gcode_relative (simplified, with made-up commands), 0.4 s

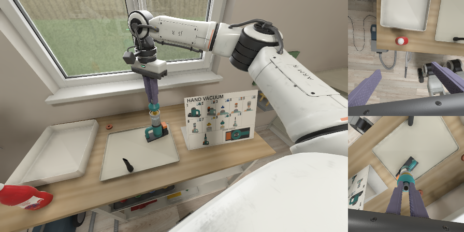R 553 -159 916, 0 0 -100, 86 51 0, 16. L 397 340 1010, 0 0 -100, 0 -100 0, 128. Base. Head -28 43. Camera 143 -40 1210, 64 -35 -68, -48 -88 0

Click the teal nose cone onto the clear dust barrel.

T1 G91 G1 X0.6 Y0.5 Z-11.3 A0.0 B0.0 C0.0 S6.1
